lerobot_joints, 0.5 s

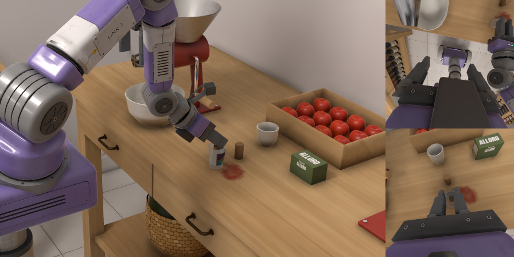R joints -25 57 -14 120 -150 42 -15, 532 -62 76, 74 -3 -67, -4 -100 0, 23. L joints -14 19 -1 112 -23 56 27, 408 134 262, 0 0 -100, 0 -100 0, 94. Torso joints 307. Camera -315 -1191 819, 50 74 -45, 83 -55 3
{"right_j1.pos": -24.8, "right_j2.pos": 57.4, "right_j3.pos": -13.8, "right_j4.pos": 119.6, "right_j5.pos": -150.4, "right_j6.pos": 42.3, "right_j7.pos": -15.4, "right_grip.pos": 24, "left_j1.pos": -14.3, "left_j2.pos": 18.9, "left_j3.pos": -1.4, "left_j4.pos": 111.5, "left_j5.pos": -23.1, "left_j6.pos": 56.4, "left_j7.pos": 26.9, "left_grip.pos": 100, "t1.pos": 307.1}

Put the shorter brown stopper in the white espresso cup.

{"right_j1.pos": -25.9, "right_j2.pos": 54.9, "right_j3.pos": -14.4, "right_j4.pos": 120.3, "right_j5.pos": -149.1, "right_j6.pos": 40.5, "right_j7.pos": -16.8, "right_grip.pos": 24, "left_j1.pos": -14.3, "left_j2.pos": 18.9, "left_j3.pos": -1.4, "left_j4.pos": 111.6, "left_j5.pos": -23.1, "left_j6.pos": 56.4, "left_j7.pos": 26.9, "left_grip.pos": 100, "t1.pos": 307.1}
